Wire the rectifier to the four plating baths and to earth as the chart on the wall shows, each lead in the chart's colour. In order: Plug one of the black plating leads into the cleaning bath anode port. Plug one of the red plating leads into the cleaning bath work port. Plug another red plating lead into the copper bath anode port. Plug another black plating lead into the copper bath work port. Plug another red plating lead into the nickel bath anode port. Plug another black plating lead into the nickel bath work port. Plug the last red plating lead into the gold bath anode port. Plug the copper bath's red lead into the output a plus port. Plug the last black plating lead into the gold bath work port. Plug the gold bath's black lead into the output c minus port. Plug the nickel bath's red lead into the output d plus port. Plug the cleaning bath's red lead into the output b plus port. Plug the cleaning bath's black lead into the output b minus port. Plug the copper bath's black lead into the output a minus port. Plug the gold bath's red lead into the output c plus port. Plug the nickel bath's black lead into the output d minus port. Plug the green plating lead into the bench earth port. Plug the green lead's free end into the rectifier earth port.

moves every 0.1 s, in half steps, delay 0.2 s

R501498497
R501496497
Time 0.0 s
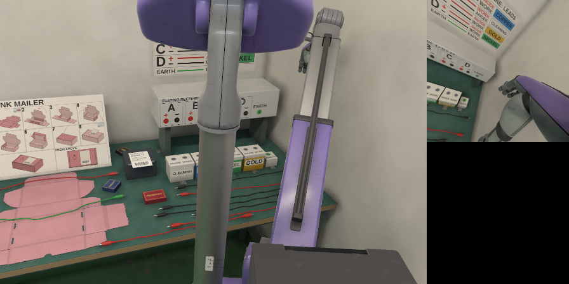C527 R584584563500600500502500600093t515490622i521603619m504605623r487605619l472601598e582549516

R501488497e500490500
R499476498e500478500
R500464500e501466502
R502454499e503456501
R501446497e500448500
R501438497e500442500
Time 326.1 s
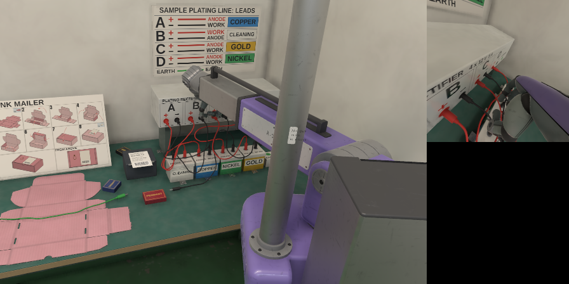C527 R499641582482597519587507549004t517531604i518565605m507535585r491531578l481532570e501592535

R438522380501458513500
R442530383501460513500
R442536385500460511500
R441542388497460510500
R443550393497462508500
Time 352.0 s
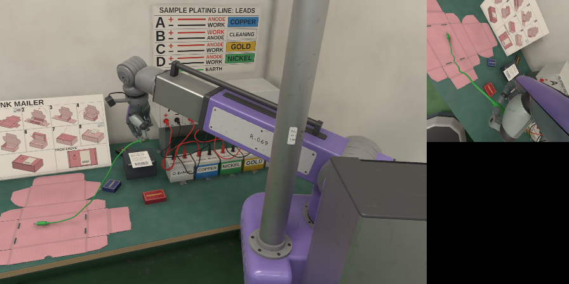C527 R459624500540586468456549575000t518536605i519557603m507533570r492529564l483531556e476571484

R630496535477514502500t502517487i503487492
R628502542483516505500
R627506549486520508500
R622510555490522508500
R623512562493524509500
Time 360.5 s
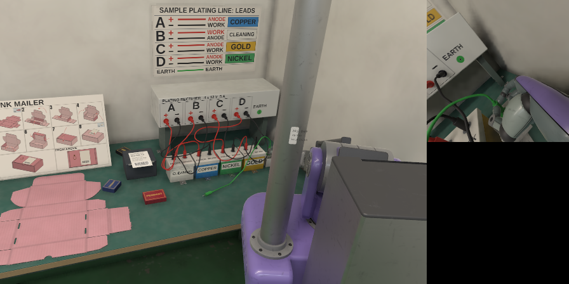C527 R568683602410528533537512592000t519537604i520558604m507532570r492529563l483531556e600657538

hold
R495504498t500509495i501493496
R495498498t499500500i499500500l501500500
R495496498t500499500i500501500l500500499
R495494498501500502500l499500500
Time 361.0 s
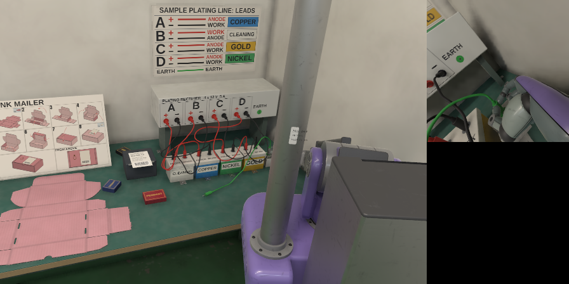C527 R569683602410528533537512592000t519537604i520558604m507532570r492529563l483531556e600657538

R496494500500500494500t500499500i500501500l500500501
R496494500498500484500t500498500i500501500m500500501r500500501
R496496501495498472500t499494500i499505501m500500502r500500502l501500502
R498498501494498462500t500494501i499506501m500501508r500500503l500500505
R498498501496498461500t499497500i498504501m500501511r499501509l500500507
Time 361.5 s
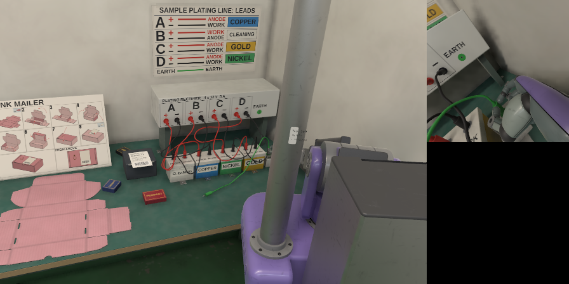C527 R568682602413537531537509592000t519534604i520561604m507532570r492529564l482531556e599653538

R498496501498498467500m499502511r499501507l500501509
R500498500500498478500m499503509l500500505
Rt499500499m499503506r500501503l500500505
Rm500501503r500501503l500500505
Rm500501502r500501503l500501505
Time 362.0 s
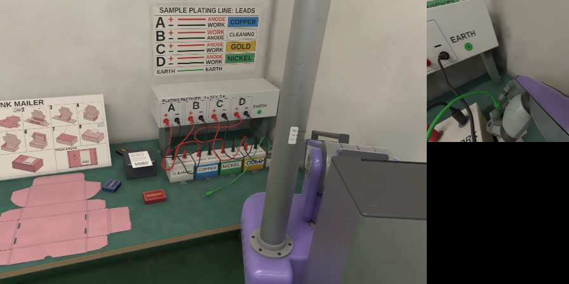C527 R568683603423557529537502593005t518530604i518565605m506535585r492530573l482531565e595647538

R499498498r500501503l501501502
Rr500500502l501501502
hold
R499500498
Rl500501501
hold
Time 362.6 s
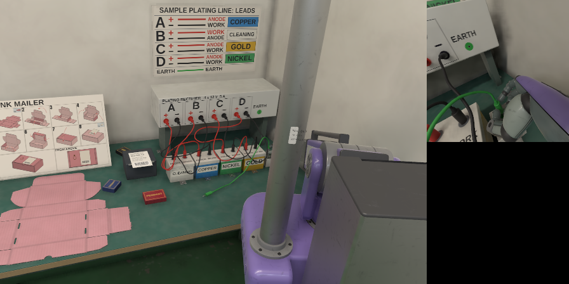C527 R568683603423557529537502593005t517531604i518565605m506536586r492531578l482532570e595647538

hold
Rt500503500i500496499
Rt500505500i501495499
Ri501495499
Ri501495499
Ri500495499
Rt500501499i500496498
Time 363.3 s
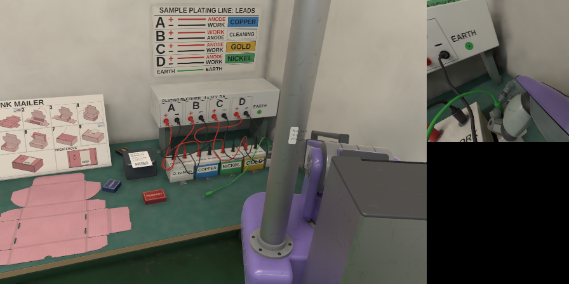C527 R568683603423557529537502593000t517535604i519561604m506536586r492531578l482532570e595647538

Rt501510494i502490493m500499497r500499496l501499497
Rt503518488i504483487m500498496l501499496
Rt503519487i504482486m500498496r500499496l502499496
Rt503521487i505481486m500498496r500499496l502500496
Rt502522486m500498496r500499496l502500496
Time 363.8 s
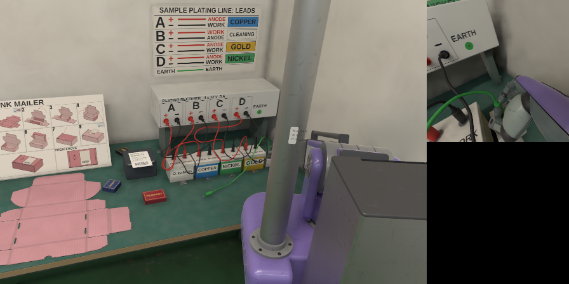C527 R567684602423557529537502593000t518536603i519557603m506535583r492530575l482531567e595647538

Rm500499496r500499496l501499496
Rt503522484m500499496r500499496l501499496
Rm501499496r500499496l500499496
Rm501499496r500499496
R502498499m500499496r500499496l500500498
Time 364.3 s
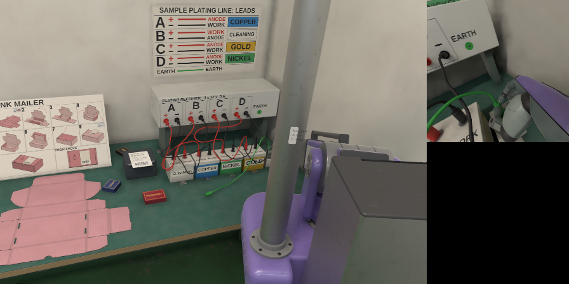C527 R568683602423557529537502593000t518536604i519557603m506533578r492529570l484530561e595647538

hold
Rm500500497r500500497l500501499
R502498499
hold
Rt502521483m500500498r500501498
